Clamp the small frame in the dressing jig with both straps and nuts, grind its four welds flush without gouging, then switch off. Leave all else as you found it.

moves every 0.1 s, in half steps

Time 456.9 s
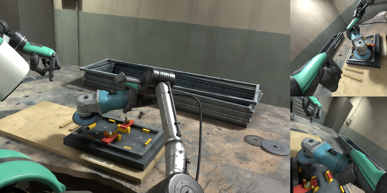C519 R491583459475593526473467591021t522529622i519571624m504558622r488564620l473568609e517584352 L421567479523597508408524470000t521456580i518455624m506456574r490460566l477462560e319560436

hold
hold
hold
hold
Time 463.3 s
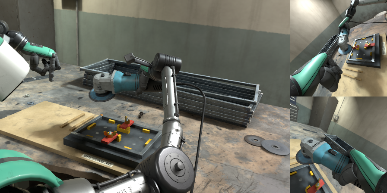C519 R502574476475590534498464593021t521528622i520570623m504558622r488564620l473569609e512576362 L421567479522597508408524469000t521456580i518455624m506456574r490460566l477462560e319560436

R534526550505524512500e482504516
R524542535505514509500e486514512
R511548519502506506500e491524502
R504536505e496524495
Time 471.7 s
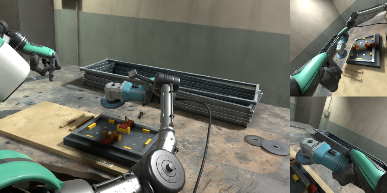C519 R508588485477589539511462592021t520528622i520570623m504558622r488564620l473569609e509580365 L421567479523597508408524470000t521456580i518455624m506456574r490460566l477462560e319560436

hold
hold
R485496497504502507500
R472508501
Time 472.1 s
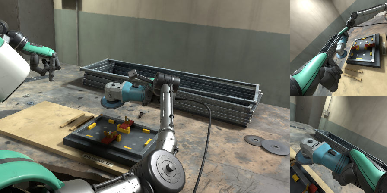C519 R507588485477589540511462592021t520528622i520570623m504558622r488564620l473569609e509581364 L421567479523597508408524470000t521456580i518455624m506456574r490460566l477462560e319560436

R469514503504502507500
R477508501
R487502498
R493500495502500506500
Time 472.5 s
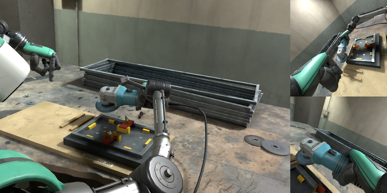C519 R502593487477588541513461591021t520528622i520570623m504558622r488564620l473569609e508584364 L421567479523597508408524469000t521456580i518455624m506456574r490460566l477462560e319560436

R496496495
R498496494
R499492496
hold
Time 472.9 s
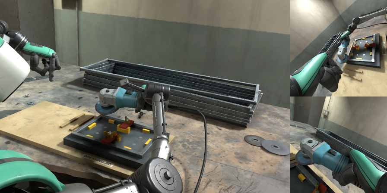C519 R502595487477588541513461591021t520528622i520570623m504558622r488564620l473569609e508585364 L421567479523597508408524470000t521456580i518455624m506456574r490460566l477462560e319560436

R500488494503500503500
R500488494503500500500
R500488494502500499500
R499488496502500499500
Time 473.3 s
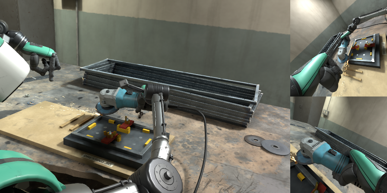C519 R502595487479589541512460591020t520528622i520570623m504558622r488564620l473569609e508585364 L421567479523597508408524470000t521456580i518455624m506456574r490460566l477462560e319560436

R499488496502500499500
R500490497503500497500
R502490496502500496500
R500492497
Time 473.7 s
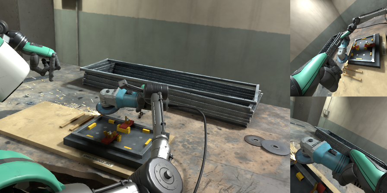C519 R503595487482589542511460591020t521529622i520570623m504558622r488564620l472569609e508585364 L421567479523597508408524470000t521456580i518455624m506456574r490460566l477462560e319560436

hold
hold
R497492500
hold
